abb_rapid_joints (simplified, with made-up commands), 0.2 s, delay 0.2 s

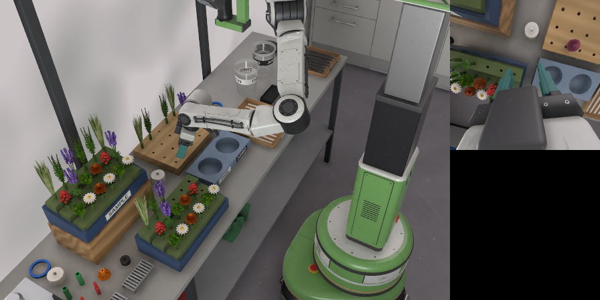R joints -125 69 108 111 -57 -63 -19, 552 353 970, 31 15 -94, 43 -90 -1, 52. Torso joints 591. Base. Camera -285 1319 2192, 40 -59 -70, -85 -52 -5
MoveAbsJ [-125.4,69.1,107.8,111.4,-57.3,-63.2,-18.5], v10, fine, tool0;
g_MoveTo 52.1;
Set_torso [591.3];
Set_base [0.0,0.0,0.0];

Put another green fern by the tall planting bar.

MoveAbsJ [-116.1,70.0,108.1,111.5,-60.6,-62.0,-10.3], v200, fine, tool0;
Set_base [-0.1,0.1,0.0];
